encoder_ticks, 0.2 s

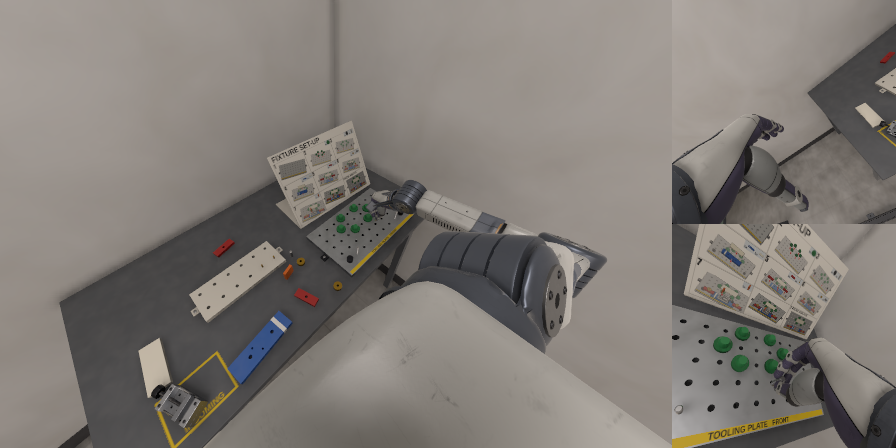R joints -38 53 26 110 33 -50 39, 387 -547 115, 5 -2 -100, 89 -46 5, 0, tips 15 40 124, 24 56 125, 6 55 125, -10 43 56, -22 42 51. L joints -33 71 82 118 89 -103 9, 332 511 484, 0 0 -100, -100 0 0, 96, tips 15 12 123, 21 -106 124, 4 -106 125, -13 -107 122, -28 -104 102. Torso joints 875. Base. Head -45 50. Camera 105 -54 722, 45 -45 -77, -71 -71 0
1610,2650,2342,3304,2425,1475,2493,0,15,40,124,24,56,125,6,55,125,-10,43,56,-22,42,51,1675,2851,2981,3385,3064,878,2145,96,15,12,123,21,-106,124,4,-106,125,-13,-107,122,-28,-104,102,875,0,0,2048,1537,2618

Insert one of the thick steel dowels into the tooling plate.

1584,2627,2353,3240,2423,1550,2466,0,16,47,122,23,53,124,5,51,123,-11,44,55,-21,41,52,1674,2853,2980,3384,3063,879,2146,96,15,12,123,21,-106,124,4,-106,125,-13,-107,122,-28,-104,102,875,0,0,2048,1539,2618
